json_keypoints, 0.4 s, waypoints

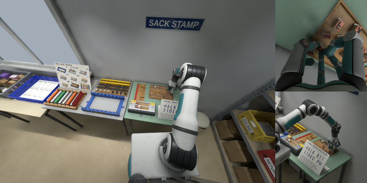R 673 -211 48, 1 0 -100, 48 88 0, 16, tips 0 -23 147, 26 -9 109, 7 10 147, -7 11 146, -26 -8 108. Base. Camera 21 182 851, 62 -2 -78, -4 -100 0
{"arm": {"points": [672.7, -210.5, 168.2, 664.8, -226.8, 48.2, 681.9, -195.1, 48.2], "thumb": [0.0, -23.1, 146.8], "index": [25.9, -8.5, 108.6], "middle": [7.1, 10.1, 146.6], "ring": [-6.9, 10.6, 146.5], "little": [-25.7, -7.9, 108.5]}, "base": [0.0, 0.0, 0.000]}

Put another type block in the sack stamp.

{"arm": {"points": [601.5, -93.8, 255.6, 589.9, -100.7, 135.9, 605.5, -86.1, 135.5], "thumb": [0.0, -14.4, 142.6], "index": [26.0, -8.6, 108.8], "middle": [2.6, 4.4, 143.2], "ring": [-1.6, 3.6, 142.3], "little": [-25.8, -7.9, 108.4]}, "base": [-0.1, 0.1, 0.000]}
